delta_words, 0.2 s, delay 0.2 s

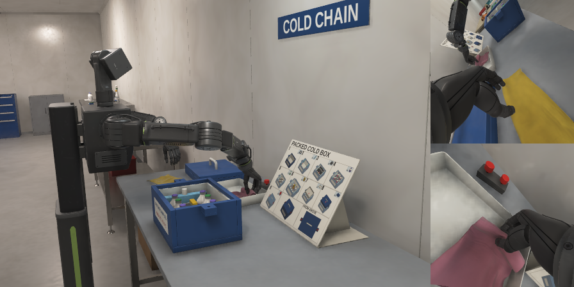R 125 533 1684, -22 97 -11, 87 24 43, 3, tips 13 34 103, 17 49 105, 4 50 105, -10 48 102, -23 49 92. L -245 451 1964, 0 100 0, -56 0 83, 46, tips 12 -10 104, 18 -68 105, 3 -69 106, -11 -68 102, -23 -71 91. Base. Camera 563, -1 18 98, 100 4 0

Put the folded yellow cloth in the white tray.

R left 6 up 14 near 3 tipaway 3 tipright 5 open 23t500484501i500511500m500510500r500513500l500514500 L right 0 close 1t500500500i500501500m500500500r500500500l500500500 B500500500
